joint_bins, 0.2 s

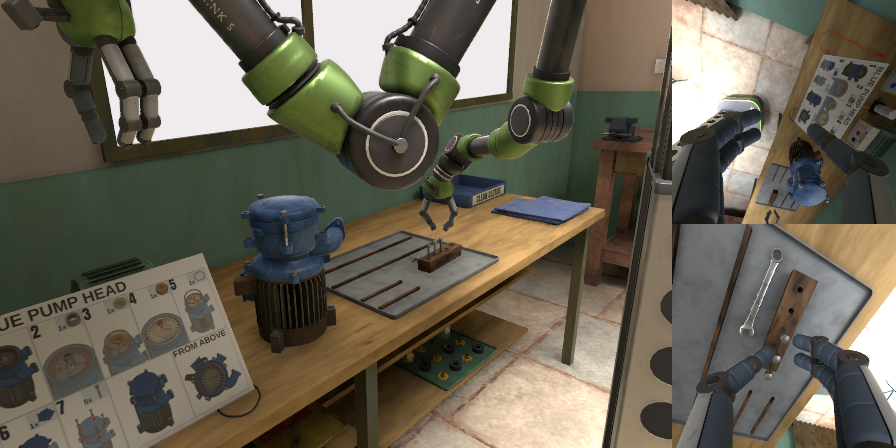R joints 46 6 71 35 -62 108, 415 -494 125, -7 -2 -100, -97 -23 7, 20, tips 0 -19 145, 12 18 147, -12 18 147. L joints 43 25 117 30 -109 152, 474 509 538, 0 0 -100, 100 -6 0, 50, tips 0 34 145, 12 -33 147, -12 -33 146. Torso joints 824. Base. Camera 5 854 592, 47 -83 -31, -87 -48 -4

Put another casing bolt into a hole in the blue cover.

127 133 110 132 140 121 41 128 128 128 128 128 128 128 128 128 128 128 128 128 128 128 101 128 128 128 128 128 128 128 128 128 128 128 128 128
